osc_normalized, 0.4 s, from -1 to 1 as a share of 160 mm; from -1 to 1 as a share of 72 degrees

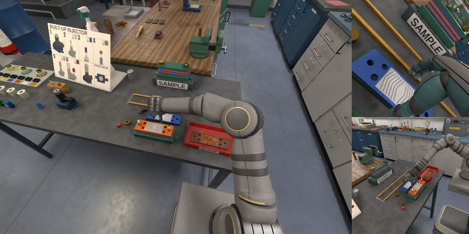R 476 350 37, 0 1 -100, 100 0 0, 69, tips 12 -2 104, 18 80 106, 3 80 105. Base. Head 13 52. Camera 13 177 647, 60 14 -79, 23 -97 0

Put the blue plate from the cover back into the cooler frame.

[0.001, 0.001, -0.066, 0.000, 0.000, 0.000, -0.72, 0.000, 0.000, 0.000, 0.000, 0.000, 0.000, 0.000, 0.000, 0.000, 0.000, 0.000, 0.000, 0.000, 0.000]
